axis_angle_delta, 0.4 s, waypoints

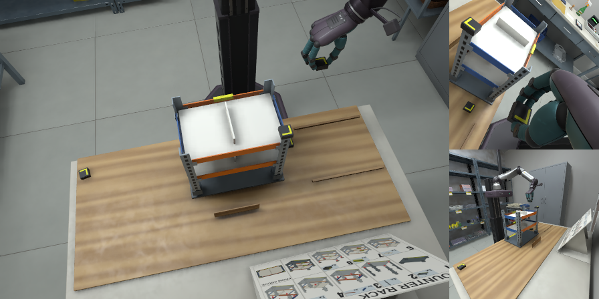R 477 115 332, 0 -1 -100, -1 -100 1, 26, tips 15 26 124, 24 67 125, 6 67 125, -10 42 56, -22 42 51. Base. Camera 1032 -212 992, -47 4 -88, 19 98 -5

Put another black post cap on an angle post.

position: -0.8 -8.0 0.4; rotation: 0.70 0.04 0.71 1.0; gripper: 1.2; thumb: 0.1 1.4 -0.3; index: -0.1 -0.8 -0.2; middle: 0.0 -0.6 -0.2; ring: 0.0 0.0 0.1; little: 0.1 0.0 0.0
base: 0.1 0.0 0.0
